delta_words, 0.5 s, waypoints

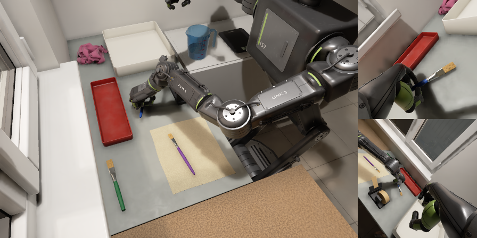R 0 440 907, -7 100 -5, -76 -9 -64, 20, tips 17 22 106, 17 72 108, 6 43 74, -10 40 66, -22 39 59. L -141 729 676, -1 100 1, 100 1 0, 1, tips 18 -34 106, 19 -56 108, 6 -43 70, -10 -40 62, -21 -40 56. Base. Camera 743, 1 77 64, 100 -1 0

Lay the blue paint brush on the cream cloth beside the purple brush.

R right 0 close 1t500500500i499499500m500500500r500500500l500500500 L right 5 up 10 near 6 tipaway 0 close 1t501495498i501505498m500500495r500499496l500499497 B500500500
